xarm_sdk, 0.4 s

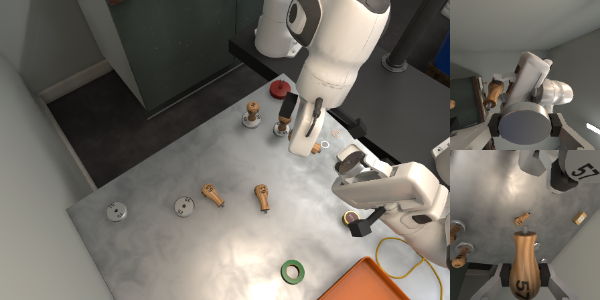R 487 25 236, 34 5 -94, 84 43 32, 33. L 471 143 255, 20 -88 44, -9 43 90, 57. Camera 822 163 796, -33 -34 -88, -71 70 0
right.set_servo_cartesian([486.6, 25.0, 236.0, 161.0, 5.8, 114.8])
right.set_gripper_position(354)
left.set_servo_cartesian([470.7, 142.7, 254.6, 64.1, 0.6, 12.6])
left.set_gripper_position(602)

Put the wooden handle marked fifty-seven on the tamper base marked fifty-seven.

right.set_servo_cartesian([490.9, 45.2, 297.3, 153.2, 11.4, 111.1])
right.set_gripper_position(0)
left.set_servo_cartesian([470.7, 142.2, 255.1, 64.1, 0.6, 12.6])
left.set_gripper_position(495)
